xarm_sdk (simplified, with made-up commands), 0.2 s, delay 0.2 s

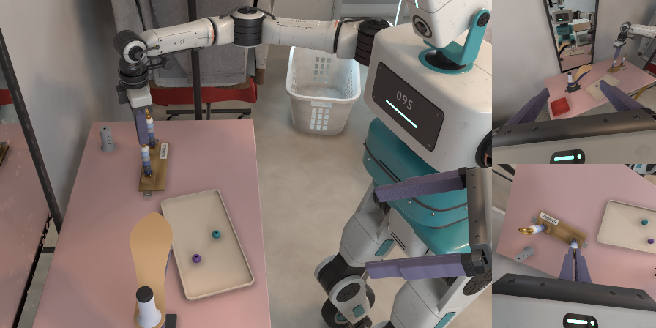R 591 -412 933, 1 0 -100, 6 100 0, 5. L 416 288 1227, 66 -57 -48, -63 -77 5, 128. Base. Camera 793 652 1774, -32 -68 -66, -91 41 1
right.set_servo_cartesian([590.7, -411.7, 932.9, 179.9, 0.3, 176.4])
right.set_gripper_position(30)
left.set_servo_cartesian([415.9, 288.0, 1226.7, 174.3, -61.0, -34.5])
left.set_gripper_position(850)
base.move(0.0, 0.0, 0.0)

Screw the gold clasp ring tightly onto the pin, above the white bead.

right.set_servo_cartesian([590.6, -411.7, 932.9, 179.9, 0.3, 169.9])
right.set_gripper_position(3)
